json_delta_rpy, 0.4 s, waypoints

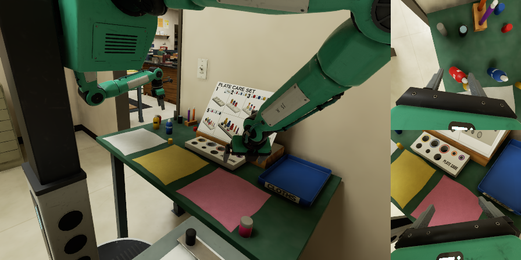R 357 -354 146, 40 38 -83, 71 -71 2, 110. L 566 374 130, 21 0 -98, -36 -93 -8, 61. Base. Camera -232 -664 507, 68 63 -38, 69 -72 6

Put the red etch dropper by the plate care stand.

{"right": {"position": {"x": 0.0, "y": -0.3, "z": -0.2}}, "left": {"position": {"x": -7.8, "y": -1.4, "z": 1.3}, "rotation": {"roll": 5.1, "pitch": 4.2, "yaw": -24.3}}}
